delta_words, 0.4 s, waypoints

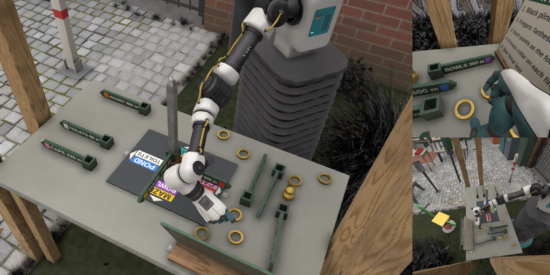R 117 1127 717, 46 83 31, 56 0 -83, 37, tips 15 11 114, 15 83 115, 6 43 74, -10 40 66, -22 39 60. Base. Camera 1187, 3 73 68, 100 -4 0

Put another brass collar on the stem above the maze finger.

R right 35 down 63 away 24 tipaway 0 open 1t499499500i500500500m500500501r499500500l501500500 B500500500
